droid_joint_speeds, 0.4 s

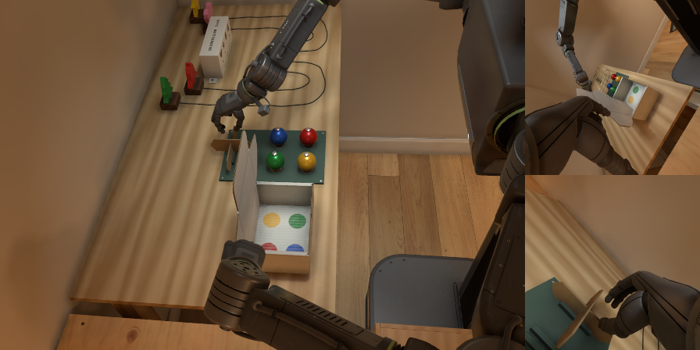R joints 86 37 -124 84 33 -33 85, 623 -201 84, 10 -1 -99, 99 11 10, 22, tips 12 22 105, 20 57 106, 5 57 105, -9 34 56, -18 33 50. L joints 88 74 -92 99 124 -62 -92, 491 300 259, 33 -6 -94, 16 99 0, 61, tips 13 11 103, 13 -89 104, 5 -37 63, -9 -34 56, -18 -33 50. Torso joints 797. Base. Camera 344 646 983, 15 -61 -78, -99 -12 -10

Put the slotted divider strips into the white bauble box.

[-0.09, -0.03, 0.04, -0.08, -0.03, -0.02, 0.08, 0.72, 0.000, 0.000, 0.000, 0.000, 0.000, 0.000, 0.000, 0.000, 0.000, 0.000, 0.000, 0.000, 0.000, 0.000, 0.000, 0.00, 0.00, 0.00, 0.00, 0.00, 0.00, 0.00, 0.25, 0.000, 0.000, 0.000, 0.000, 0.000, 0.000, 0.000, 0.000, 0.000, 0.000, 0.000, 0.000, 0.000, 0.000, 0.000, 0.000, 0.000, 0.000, 0.000]
